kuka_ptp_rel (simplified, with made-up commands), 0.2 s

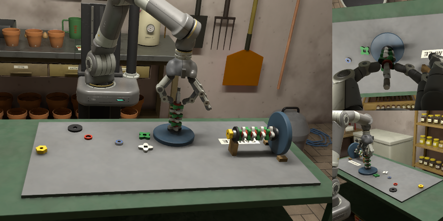R joints -26 20 5 85 -28 90 -80, 544 277 158, 0 0 -100, 10 100 0, 32, tips 0 -29 158, 30 111 167, 0 26 160, -30 112 167. Torso joints 620. Base. Camera 1807 -28 713, -89 19 -41, 16 98 9

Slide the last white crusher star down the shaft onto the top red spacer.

PTP_REL {A1 -0.25, A2 -1.16, A3 0.15, A4 0.33, A5 -0.38, A6 1.04, A7 -0.03}
GRIP(40.0)
SET_thumb({thumb_x 0.0, thumb_y -3.2, thumb_z -0.2})
SET_index({index_x 0.0, index_y 6.1, index_z -4.5})
SET_middle({middle_x 0.0, middle_y 1.8, middle_z 0.0})
SET_ring({ring_x 0.0, ring_y 4.3, ring_z -3.7})
